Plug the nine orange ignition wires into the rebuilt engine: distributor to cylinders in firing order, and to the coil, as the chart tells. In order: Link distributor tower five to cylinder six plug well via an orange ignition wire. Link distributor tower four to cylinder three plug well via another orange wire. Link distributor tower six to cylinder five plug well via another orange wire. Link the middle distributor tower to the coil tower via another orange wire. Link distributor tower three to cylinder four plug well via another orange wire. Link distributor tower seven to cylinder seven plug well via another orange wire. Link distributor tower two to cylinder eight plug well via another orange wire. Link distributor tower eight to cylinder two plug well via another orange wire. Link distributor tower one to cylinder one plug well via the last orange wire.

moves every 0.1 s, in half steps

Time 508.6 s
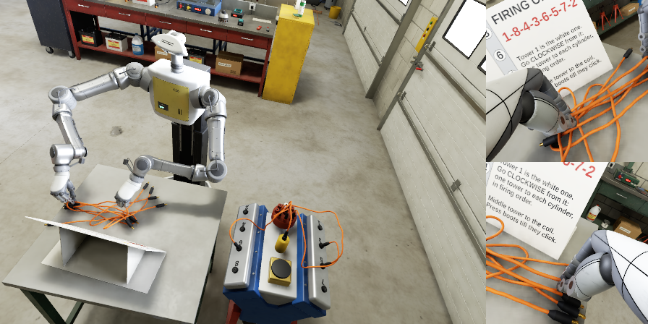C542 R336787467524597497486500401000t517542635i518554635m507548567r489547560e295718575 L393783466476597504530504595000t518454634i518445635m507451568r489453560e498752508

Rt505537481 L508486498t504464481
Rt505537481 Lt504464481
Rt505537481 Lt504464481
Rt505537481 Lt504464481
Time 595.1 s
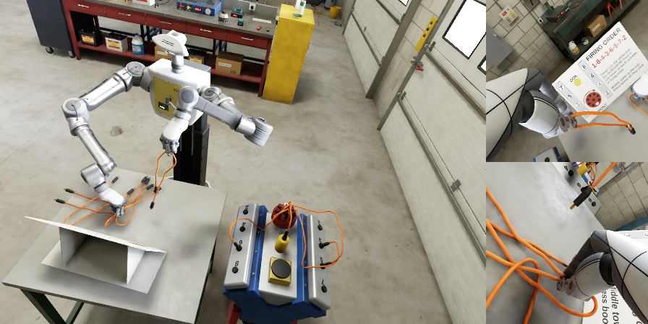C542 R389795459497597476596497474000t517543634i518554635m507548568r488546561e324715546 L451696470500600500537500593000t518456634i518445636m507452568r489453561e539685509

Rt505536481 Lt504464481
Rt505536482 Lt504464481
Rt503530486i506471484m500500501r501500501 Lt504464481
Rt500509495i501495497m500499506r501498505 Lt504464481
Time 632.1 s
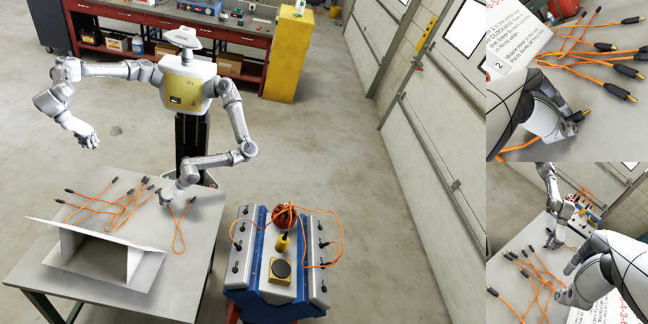C542 R360719491498600504599503485015t515529635i516572636m507547581r489543572e314675573 L439801491491598515584500555003t516464635i517437636m507453580r489456571e536748549

Lt505464483i507533483m500500496r500500497
Lt504465483m500500497r500500497
Lt503467484i506531484m500500497r500500497
Lt503474489i505524489m500500497r500500497
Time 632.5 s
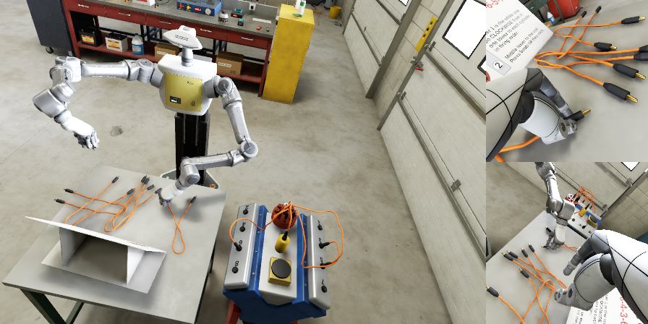C542 R359719491498600504599503485015t515529635i516572636m507547581r489543572e314675573 L439801491491598515584500555000t517460633i518440634m507452575r489456566e536748550

Lt501482493i503516493m500500497r500499497
Lt501486495i502513495m500500497r500499497
Lt501486495m500500497r500499497
Lt501485495m500500497r500499497
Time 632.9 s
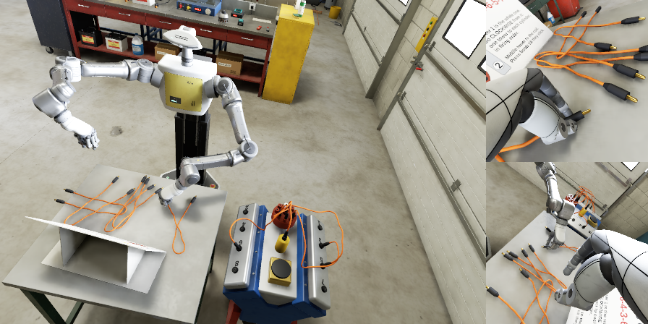C542 R359719491498600504599503485015t515529635i516572636m507547581r489543572e314675574 L439801491491598515584500555000t517461634i517439635m507452572r489455563e536748550

Lt501485495m500500497
L501494502t501485495m500500497r500499498
L501490502t501484495m500499498r500499499
L502478501t501484495
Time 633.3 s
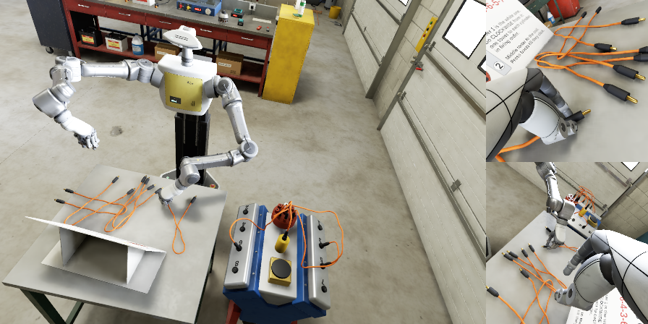C542 R360719491498600504599503485015t515529635i516572636m507547581r489543572e314675573 L439800491491598515584500555000t517462634i517439635m507452569r489454560e536748549

L502464501t501484495
L501460502t501484494
L501466502t501484494
L501478502t501484494
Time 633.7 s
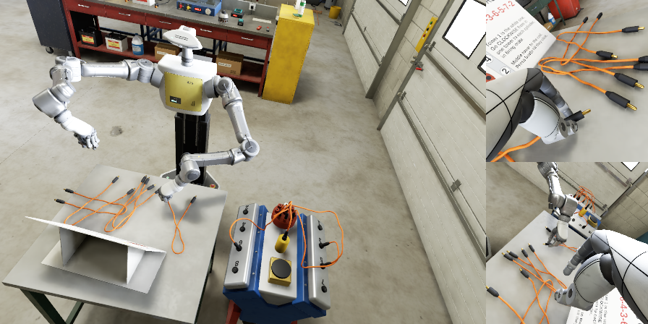C542 R360719491498600504599503485015t515529635i516572636m507547581r489543572e314675573 L439793491491598515584500555000t517461634i517439635m507451568r489454560e537745548

L501488502t501485495
Lt501485495
Lt501484495
Lt501484495
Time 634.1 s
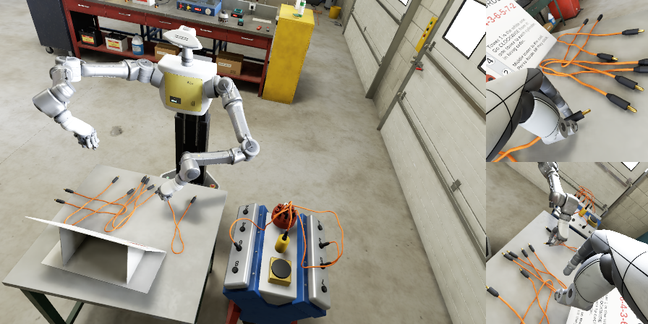C542 R359719491498600504599503485015t515529635i516572636m507547581r489543572e314675573 L439792491491598515584500555000t517462634i517439635m507451568r489454560e537744548

L502494501500498500500t501484495
L502486501499498502500t501484494
L505470503497496505500t501484494
L507454502498494509500t501484494
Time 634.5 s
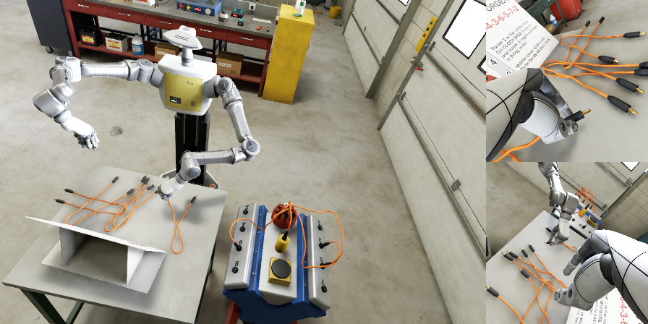C542 R359719491498600504599503485015t515529635i516572636m507547581r489543572e314675574 L439789491489598514583502556000t517461634i517439635m507451568r489454560e539744548

L509438502497494513500t501485495
L509422502496492516500t501485495
L511410501494490518500t501484495
L509406502495490520500t501484495
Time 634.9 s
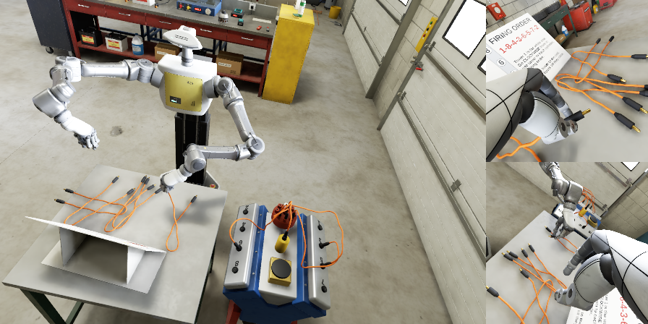C542 R360719491498600504599503485015t515529635i516572636m507547581r489543572e314675574 L441774491478597510578512561000t517462634i517439635m507451568r489454560e544741550

L511406501495490520500t501481493i503517493
L513406503495490520500t502477491i504520491
L515408502495490520500t502474489i504524489
L513408501495490520500t503471487i505527487
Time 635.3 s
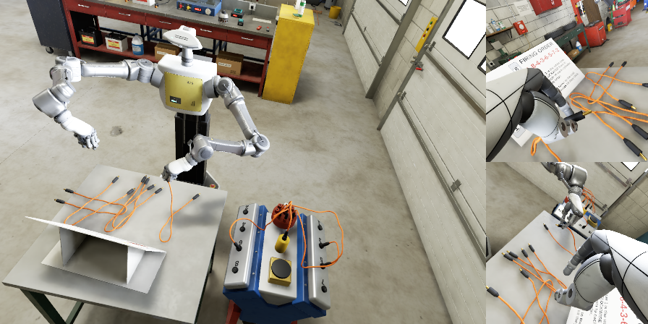C542 R360719491498600504599503485015t515529635i516572636m507547581r489543572e314675573 L442754490464593503571525566000t517461634i521439635m507451568r489454560e550738552

L513406501494488518500t503468485i502530484e519480503
L515406500494488518500t504467484i504531483
L515406500493490520500t503470486i505528486
L515408502493490520500t503476489i504523489m500500499
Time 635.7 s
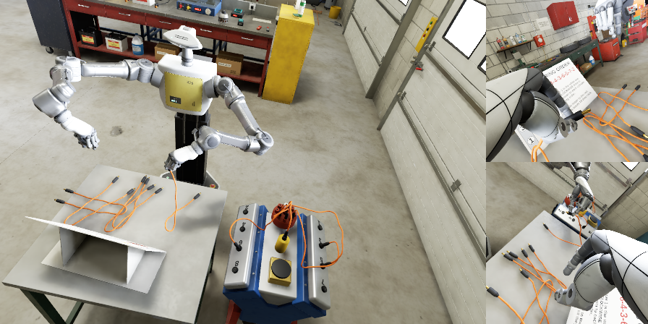C542 R360719491498600504599503485015t515529635i516572636m507547581r489543572e314675573 L445735490452587496561537570000t517460633i518439635m507451568r489454560e554734553

L515408502495490520500t503472487i505526487
L515408500495490520500t503469485i506529484
L513408501495490520500t503470486i506528486
L513408501495490520500t502478491i504521491r500499499
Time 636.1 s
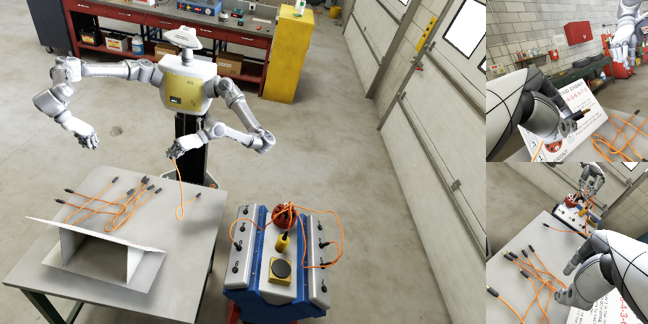C542 R360719491498600504599503485015t515529635i516572636m507547581r489543572e314675573 L447715489440579488550548572000t517460633i517439634m507451567r489454560e556732553

L513408503494490518500t501484494i503515494
L513408503492488519500t501486495i502513495
L515408502493488520500t501486495r500500501
L513408501493490520500t501484494i502516494
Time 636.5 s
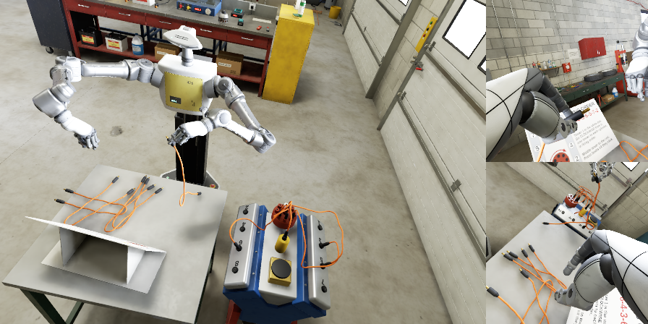C542 R360719491498600504599503485015t515529635i516572636m507547581r489543572e314675573 L450696489432570479537558573000t517461634i517439635m507451567r489453559e556730552

L513406501493490520500t502480492i504519492
L513408501495490520500t501483494i503516494
L513408503494490518500t501484494
L511410503494490518500t501480493i501520492
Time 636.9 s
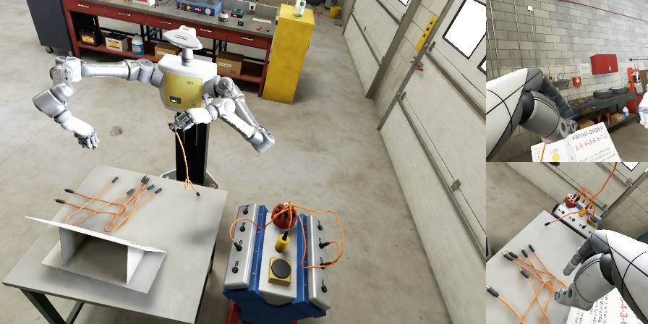C542 R360719491498600504599503485015t515529635i516572636m507547581r489543572e314675573 L452677488425559472523565573000t517461633i518438635m507451567r489453560e553726549

L509414504494490516500t502477491i503523490
L507420502495492512500t503473489i505526488
L505424503496496507500t503470486i506529485m500500501
L505428503497498505500t504468484i506532482
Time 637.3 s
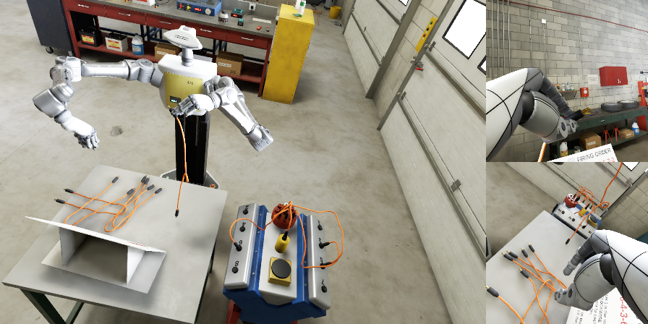C542 R360719491498600504599503485015t515529635i516572636m507547581r489543572e314675573 L453660488421551466514569571000t517460634i518439635m507451567r489453560e549720544

L503434503t503471486i505529485
L501438502t503468484i506531483
L501436504t503469485
L501436504t503472487i505529485
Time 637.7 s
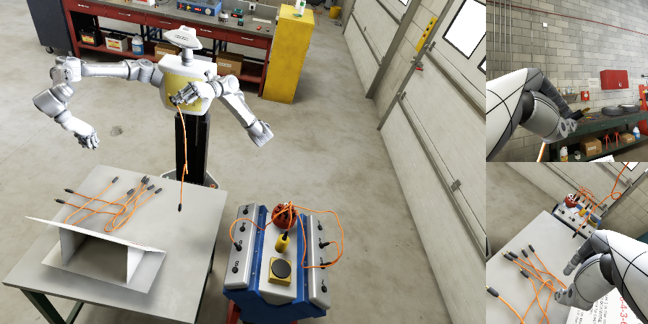C542 R360719491498600504599503485015t515529635i516572636m507547581r489543572e314675573 L454646488421551465513569571000t517459633i518439635m507451568r489453560e548710541

L501436504t502479491i504522490m500500499r500500499
L501438504t501487496i502514495
L501444504t501487496
L501452504t501486495
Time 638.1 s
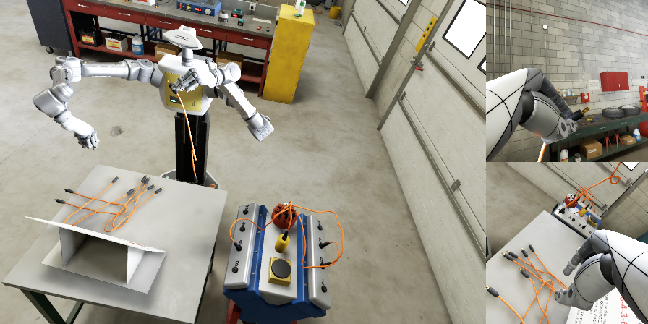C542 R360719491498600504599503485015t515529635i516572636m507547581r489543572e314675573 L454634488421551466513569571000t517461634i517439635m507451567r489453559e545699539

L501462502t501485495r500500501
L501474502t501485495
L501486504t501486495i502515494m500500501
L501494504t501485495
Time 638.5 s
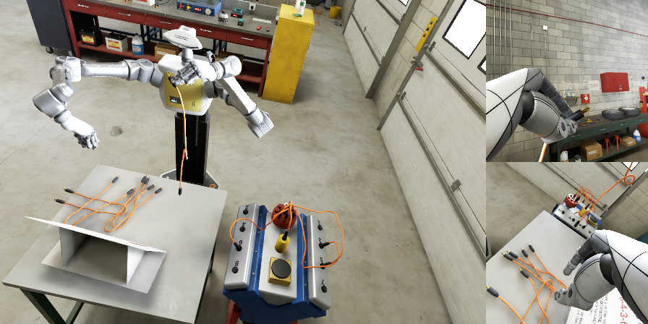C542 R360719491498600504599503485015t515529635i516572636m507547581r489543572e314675573 L454628488421551465513569571000t517461634i518438635m507451567r489453560e544695538

Lt501485495
Lt501485495
Lt501485495
Lt501485495
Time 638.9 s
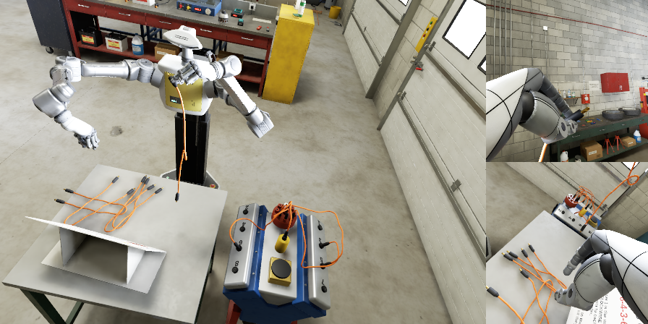C542 R360719491498600504599503485015t515529635i516572636m507547581r489543572e314675573 L454628488421550465513569571000t517461634i517438635m507451568r489453560e544695538

Lt501485495
Lt501485495
Lt501485495
Lt501485495
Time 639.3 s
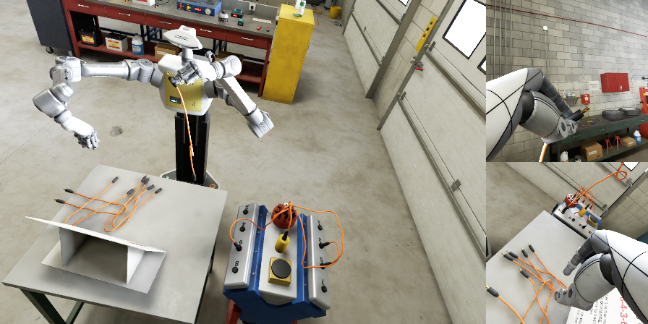C542 R360719491498600504599503485015t515529635i516572636m507547581r489543572e314675573 L454628488421550465513569571000t517461634i517438635m507451568r489453560e544695538

Lt501485495
Lt501485495
Lt501485495
Lt501485495
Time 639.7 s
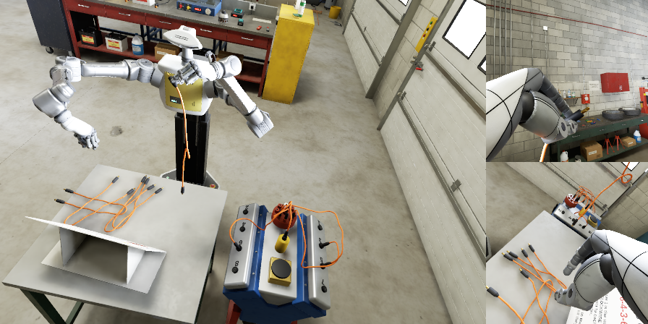C542 R360719491498600504599503485015t515529635i516572636m507547581r489543572e314675573 L454628488421550465513569571000t517461634i517439635m507451568r489453560e544695538

Lt501485495
Lt501485495
Lt501485495
Lt501485495
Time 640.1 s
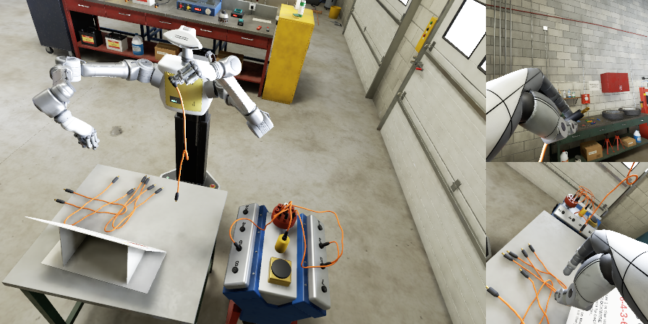C542 R360719491498600504599503485015t515529635i516572636m507547581r489543572e314675573 L454628488421550465513569571000t517461634i517439635m507451568r489453560e544695538

Lt501485495
Lt501485495
Lt501485495
Lt501485495
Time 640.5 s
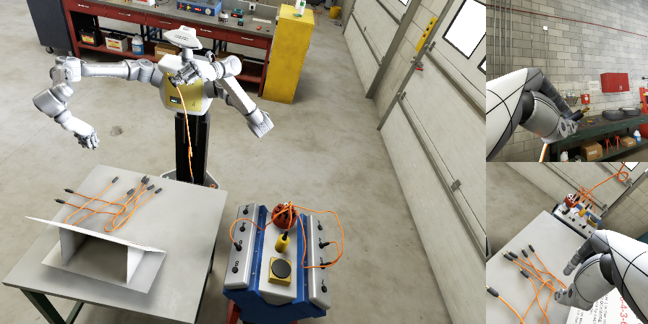C542 R360719491498600504599503485015t515529635i516572636m507547581r489543572e314675573 L454628488421550465513569571000t517461634i517439635m507451568r489453560e544695538

Lt501485495
Lt501485495
Lt501485495
Lt501485495
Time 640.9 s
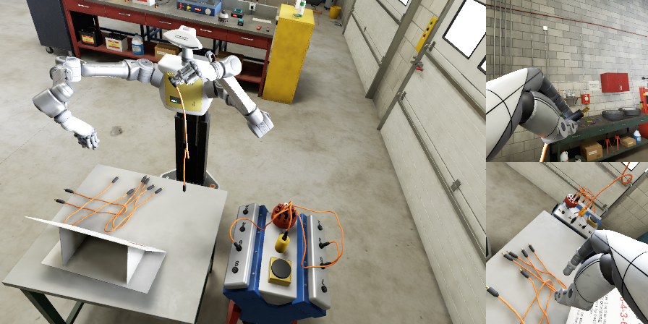C542 R360719491498600504599503485015t515529635i516572636m507547581r489543572e314675573 L454628488421550465513569571000t517461634i517439635m507451568r489453560e544695538

Lt501485495
Lt501485495
Lt501485495
Lt501485495
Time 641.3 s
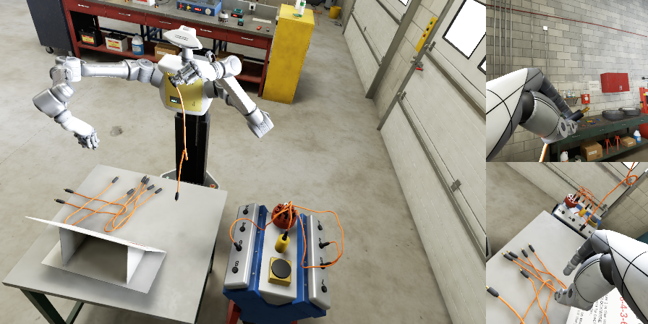C542 R360719491498600504599503485015t515529635i516572636m507547581r489543572e314675573 L454628488421550465513569571000t517461634i517439635m507451568r489453560e544695538

Lt501485495
Lt501485495
Lt501485495
Lt501485495
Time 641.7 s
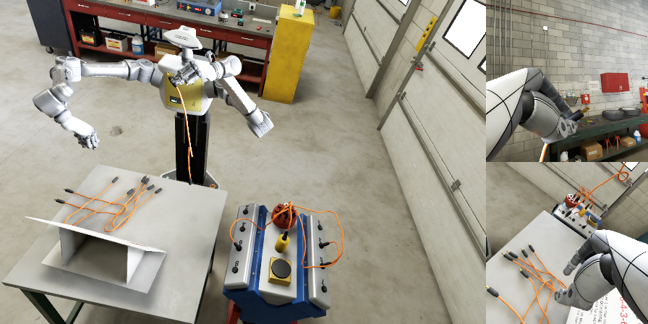C542 R360719491498600504599503485015t515529635i516572636m507547581r489543572e314675573 L454628488421550465513569571000t517461634i517439635m507451568r489453560e544695538

Lt501485495
Lt501485495
Lt501485495
Lt501485495
